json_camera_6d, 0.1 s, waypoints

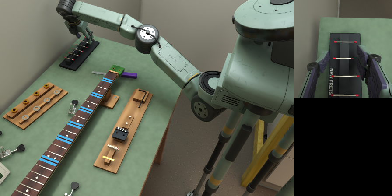R -315 -305 1360, 8 31 95, 94 28 -17, 56. Base. Camera 1750, 9 -70 -71
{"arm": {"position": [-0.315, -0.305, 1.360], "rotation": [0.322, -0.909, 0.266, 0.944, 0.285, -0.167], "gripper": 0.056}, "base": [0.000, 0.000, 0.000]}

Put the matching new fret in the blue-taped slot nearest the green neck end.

{"arm": {"position": [-0.316, -0.302, 1.362], "rotation": [0.324, -0.907, 0.268, 0.943, 0.287, -0.169], "gripper": 0.054}, "base": [0.000, 0.000, -0.001]}
